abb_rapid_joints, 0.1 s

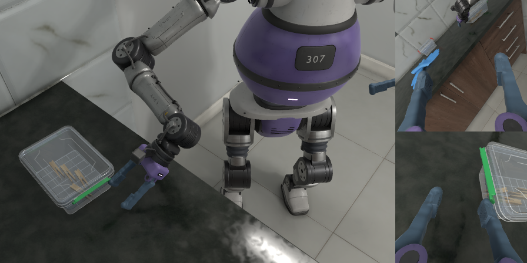R joints 32 57 -36 98 8 -91 -94, 537 -557 75, 37 -73 -58, -89 -46 0, 60. L joints 17 26 -8 128 -93 72 -50, 413 96 226, 23 -94 -25, -94 -14 -32, 100. Torso joints 263. Camera 1072 -416 872, -67 5 -74, 7 100 0
T_ROB_R: MoveAbsJ [31.5,56.7,-36.5,97.9,7.6,-91.1,-93.6], vmax, fine, tool0;
T_ROB_R: g_MoveTo 60.0;
T_ROB_L: MoveAbsJ [17.3,26.4,-7.8,127.7,-93.5,72.4,-50.4], vmax, fine, tool0;
T_ROB_L: g_MoveTo 100.0;
Set_torso [262.6];

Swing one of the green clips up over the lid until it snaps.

T_ROB_R: MoveAbsJ [33.9,57.3,-35.7,99.2,9.0,-93.5,-95.8], vmax, fine, tool0;
T_ROB_L: MoveAbsJ [17.3,26.4,-7.7,127.7,-93.4,72.4,-50.5], vmax, fine, tool0;
